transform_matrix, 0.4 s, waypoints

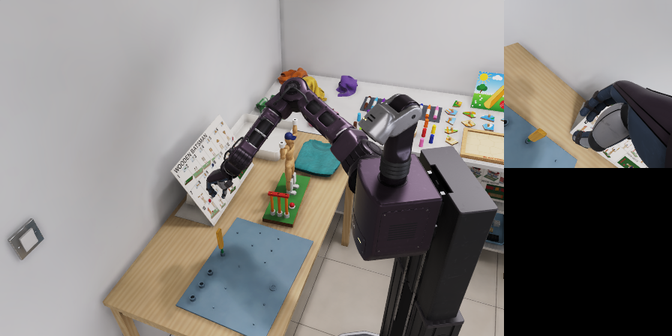R 495 -355 320, -1 -1 -100, 87 -50 0, 22, tips 13 22 105, 19 56 105, 5 57 106, -8 34 55, -18 33 50. Base. Camera 392 758 1335, -1 -77 -63, -99 8 -8
matrix: 0.500 0.866 -0.006 0.495 0.866 -0.500 -0.006 -0.355 -0.008 -0.002 -1.000 0.320; gripper: 0.022; thumb: 0.013 0.022 0.105; index: 0.019 0.056 0.105; middle: 0.005 0.057 0.106; ring: -0.008 0.034 0.055; little: -0.018 0.033 0.050
base: 0.000 0.000 0.000

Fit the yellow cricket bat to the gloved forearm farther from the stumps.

matrix: 0.511 0.859 0.003 0.519 0.859 -0.511 0.000 -0.360 0.002 0.003 -1.000 0.295; gripper: 0.021; thumb: 0.013 0.023 0.104; middle: 0.005 0.056 0.105
